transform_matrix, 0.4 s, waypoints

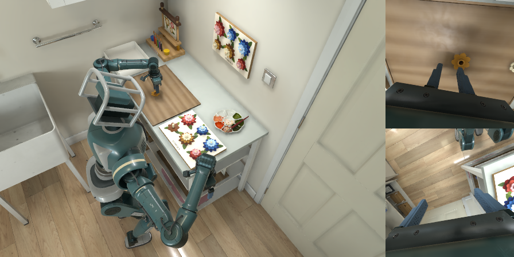R 331 -337 183, 0 1 -100, -1 100 1, 110. L 353 454 80, 0 -1 -100, -1 100 -1, 34. Base. Camera 35 -843 1335, 26 57 -78, 92 -39 2
right matrix: -1.000 -0.009 -0.003 0.331 -0.009 1.000 0.007 -0.337 0.003 0.007 -1.000 0.183; gripper: 0.110
left matrix: -1.000 -0.013 -0.002 0.353 -0.013 1.000 -0.015 0.454 0.002 -0.015 -1.000 0.080; gripper: 0.034
base: 0.000 0.000 0.000

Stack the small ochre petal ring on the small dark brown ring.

right matrix: -1.000 -0.009 -0.003 0.331 -0.009 1.000 0.006 -0.337 0.003 0.006 -1.000 0.182
left matrix: -1.000 0.013 0.000 0.352 0.013 1.000 -0.006 0.487 0.000 -0.006 -1.000 0.077
